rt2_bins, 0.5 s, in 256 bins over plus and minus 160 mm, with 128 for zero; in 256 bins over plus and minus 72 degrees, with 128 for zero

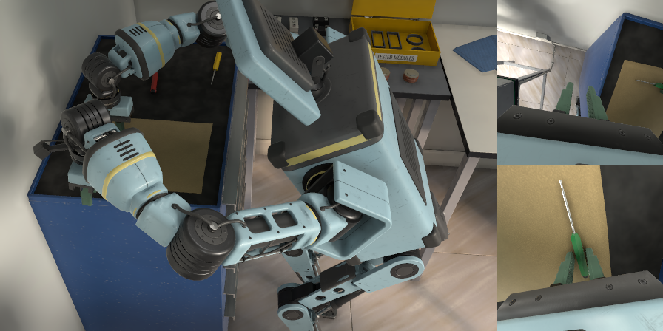R 620 -28 976, 1 0 -100, 100 0 1, 23. L 586 258 1086, 17 1 -99, 1 -100 -1, 26. Base. Camera 221 958 1961, 3 -68 -73, -100 -7 3

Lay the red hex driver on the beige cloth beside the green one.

0 127 124 154 128 128 129 152 128 128 128 128 128 128 194 128 128 128
